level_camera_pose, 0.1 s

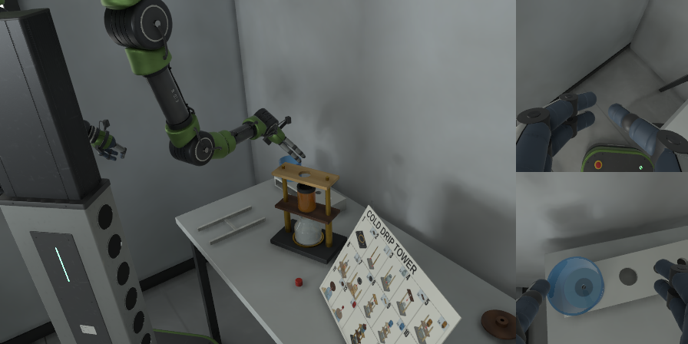R 55 785 1560, 54 80 25, 42 -1 -91, 111, tips 0 -65 146, 12 63 147, -12 63 147. L -603 719 1520, 13 82 56, 97 0 -23, 12, tips 0 15 145, 12 -14 146, -12 -14 147. Base. Camera 1690, -5 48 87, 100 10 0
R514696640554580525542499409111t500500500i500500500m500500500 L349680630513582556597500477012t500500500i500500500m500500500 B500500500

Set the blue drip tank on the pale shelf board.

R511703649549582529551500414111
